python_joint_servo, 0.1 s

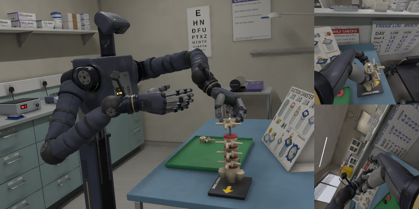R joints 16 41 2 115 -105 33 -101, 577 -237 353, 36 92 17, 93 -35 -9, 96, tips 15 -12 123, 21 106 124, 4 106 125, -13 107 122, -28 104 102. L joints 100 2 -108 66 59 -46 119, 709 -128 236, 24 -58 -78, -94 -35 -2, 36, tips 15 -20 124, 24 -72 125, 6 -71 125, -10 -43 56, -22 -42 51. Torso joints 741. Camera 1144 -1128 492, -58 79 -17, 81 58 -7
right.servo_j([0.273, 0.710, 0.042, 2.010, -1.833, 0.578, -1.759])
right.gripper.move(0.096)
right.move_thumb(0.015, -0.012, 0.123)
right.move_index(0.021, 0.106, 0.124)
right.move_middle(0.004, 0.106, 0.125)
right.move_ring(-0.013, 0.107, 0.122)
right.move_little(-0.028, 0.104, 0.102)
left.servo_j([1.752, 0.028, -1.891, 1.150, 1.028, -0.799, 2.077])
left.gripper.move(0.036)
left.move_thumb(0.015, -0.020, 0.124)
left.move_index(0.024, -0.072, 0.125)
left.move_middle(0.006, -0.071, 0.125)
left.move_ring(-0.010, -0.043, 0.056)
left.move_little(-0.022, -0.042, 0.051)
torso.move(0.741)

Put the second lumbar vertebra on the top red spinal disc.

right.servo_j([0.274, 0.710, 0.043, 2.011, -1.834, 0.579, -1.756])
left.servo_j([1.717, 0.024, -1.913, 1.149, 0.976, -0.778, 2.122])
left.gripper.move(0.021)
left.move_thumb(0.016, -0.034, 0.121)
left.move_index(0.023, -0.065, 0.124)
left.move_middle(0.006, -0.065, 0.123)
left.move_ring(-0.010, -0.044, 0.055)
left.move_little(-0.021, -0.041, 0.051)
